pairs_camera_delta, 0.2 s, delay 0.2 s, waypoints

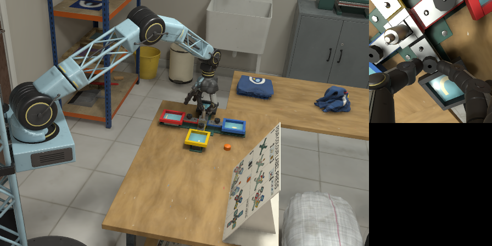R 103 -70 2145, -4 87 49, -67 -39 63, 20, tips 0 -24 176, 30 109 169, 0 20 178, -30 109 169. Base. Camera 1117, 7 -85 -52

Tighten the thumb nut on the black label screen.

position x=+0 y=+0 z=+0 rotation rx=-3.2 ry=+38.7 rz=+23.1 grip=-15 thumb thumb_x=+0 thumb_y=+12 thumb_z=-4 index index_x=+0 index_y=-11 index_z=+6 middle middle_x=+0 middle_y=-16 middle_z=-6 ring ring_x=+0 ring_y=-10 ring_z=+6 | base forward=+0 left=+0 turn_left=+0.0
